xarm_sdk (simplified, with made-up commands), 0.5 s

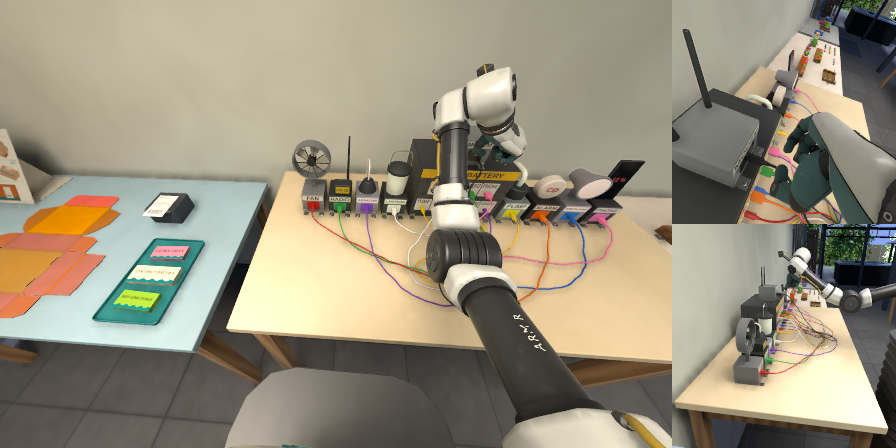R 661 -353 260, 38 0 -93, -1 -100 -1, 8, tips 18 31 106, 18 64 108, 7 43 74, -10 40 66, -21 39 60. Base. Camera 96 3 582, 67 6 -74, 8 -100 -1
arm.set_servo_cartesian([660.8, -352.6, 260.1, -179.7, -22.1, -0.9])
arm.set_gripper_position(71)
arm.move_thumb(17.6, 30.7, 106.3)
arm.move_index(17.8, 64.0, 108.0)
arm.move_middle(6.6, 43.4, 74.1)
arm.move_ring(-9.8, 39.9, 65.8)
arm.move_little(-21.4, 38.7, 59.8)
base.move(0.0, 0.0, 0.0)

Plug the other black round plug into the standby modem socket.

arm.set_servo_cartesian([617.6, -365.6, 274.7, -179.7, -22.1, -0.9])
arm.set_gripper_position(145)
arm.move_thumb(16.6, 24.7, 107.3)
arm.move_index(16.8, 69.0, 108.0)
arm.move_middle(6.2, 43.5, 73.8)
arm.move_ring(-9.9, 40.6, 64.9)
arm.move_little(-21.0, 39.1, 59.5)
base.move(0.1, 0.0, 0.0)
